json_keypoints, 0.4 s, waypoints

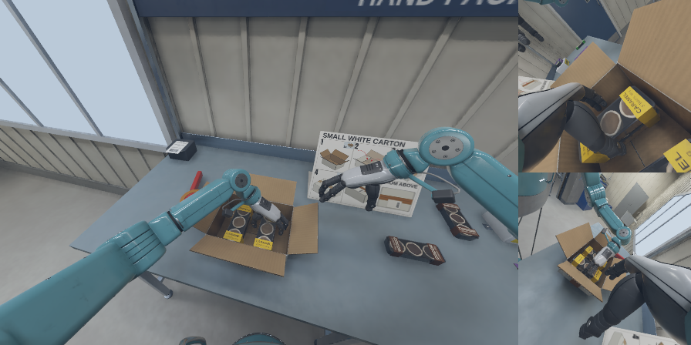R 413 -231 250, 2 2 -100, 28 96 3, 96, tips 15 -12 122, 21 105 124, 4 106 125. L 443 -30 70, -1 0 -100, 24 97 0, 78, tips 15 0 124, 22 -93 126, 4 -94 126. Base. Head 0 42. Camera 122 0 619, 74 0 -67, 0 -100 0
{"right": {"points": [410.1, -233.9, 369.8, 396.7, -286.8, 248.2, 428.9, -175.4, 251.5], "thumb": [14.7, -12.0, 122.5], "index": [21.3, 105.5, 124.3], "middle": [3.9, 106.5, 125.5]}, "left": {"points": [443.7, -30.1, 189.5, 454.5, 17.3, 69.3, 430.6, -78.0, 69.7], "thumb": [15.4, -0.1, 124.4], "index": [21.5, -93.0, 125.6], "middle": [4.0, -93.7, 125.7]}, "base": [0.0, 0.0, 0.000], "head": [0.000, 0.733]}

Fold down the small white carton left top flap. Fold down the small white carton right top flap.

{"right": {"points": [419.7, -222.2, 352.6, 408.6, -252.3, 223.3, 460.9, -151.9, 247.3], "thumb": [14.8, -12.0, 122.5], "index": [21.2, 105.3, 124.7], "middle": [4.0, 106.1, 124.7]}, "left": {"points": [444.7, -12.7, 258.2, 457.3, 34.2, 138.1, 433.2, -60.8, 138.4], "thumb": [15.5, 0.0, 124.5], "index": [21.5, -93.2, 125.6], "middle": [4.1, -94.0, 125.7]}, "base": [0.1, 0.1, 0.000]}
